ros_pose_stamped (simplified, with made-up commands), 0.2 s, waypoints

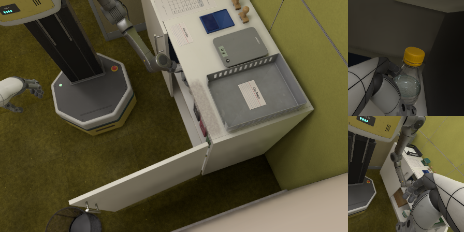R 522 -36 1102, 0 0 -100, -63 78 0, 53, tips 13 17 134, 25 85 135, 6 86 135, -11 86 132. L 384 618 579, 66 26 -70, 38 -93 1, 51, tips 13 -17 134, 25 -81 135, 7 -87 135, -10 -86 131. Camera 1036 329 1867, -36 8 -93, 32 95 -4
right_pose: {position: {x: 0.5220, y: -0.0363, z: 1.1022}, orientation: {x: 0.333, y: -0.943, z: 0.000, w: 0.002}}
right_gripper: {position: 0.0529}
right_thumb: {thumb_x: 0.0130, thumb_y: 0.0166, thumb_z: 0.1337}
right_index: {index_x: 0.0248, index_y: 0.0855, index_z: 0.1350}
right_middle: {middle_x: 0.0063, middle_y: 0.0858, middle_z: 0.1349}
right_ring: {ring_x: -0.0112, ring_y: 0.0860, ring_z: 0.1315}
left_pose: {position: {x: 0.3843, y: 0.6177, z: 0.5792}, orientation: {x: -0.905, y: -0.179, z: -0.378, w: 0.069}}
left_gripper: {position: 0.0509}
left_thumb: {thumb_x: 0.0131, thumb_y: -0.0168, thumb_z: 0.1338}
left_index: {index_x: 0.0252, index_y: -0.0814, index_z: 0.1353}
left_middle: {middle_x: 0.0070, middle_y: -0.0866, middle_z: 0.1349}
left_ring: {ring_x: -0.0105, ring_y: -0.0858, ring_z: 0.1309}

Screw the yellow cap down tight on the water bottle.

right_pose: {position: {x: 0.5219, y: -0.0363, z: 1.1021}, orientation: {x: 0.333, y: -0.943, z: 0.000, w: 0.002}}
right_gripper: {position: 0.0530}
right_thumb: {thumb_x: 0.0125, thumb_y: 0.0164, thumb_z: 0.1337}
right_index: {index_x: 0.0248, index_y: 0.0856, index_z: 0.1350}
right_middle: {middle_x: 0.0063, middle_y: 0.0859, middle_z: 0.1348}
right_ring: {ring_x: -0.0111, ring_y: 0.0857, ring_z: 0.1316}
left_pose: {position: {x: 0.3844, y: 0.6191, z: 0.5760}, orientation: {x: -0.906, y: -0.179, z: -0.378, w: 0.069}}
left_gripper: {position: 0.0361}
left_thumb: {thumb_x: 0.0051, thumb_y: -0.0379, thumb_z: 0.1298}
left_index: {index_x: 0.0243, index_y: -0.0728, index_z: 0.1343}
left_middle: {middle_x: 0.0074, middle_y: -0.0806, middle_z: 0.1337}
left_ring: {ring_x: -0.0103, ring_y: -0.0809, ring_z: 0.1302}
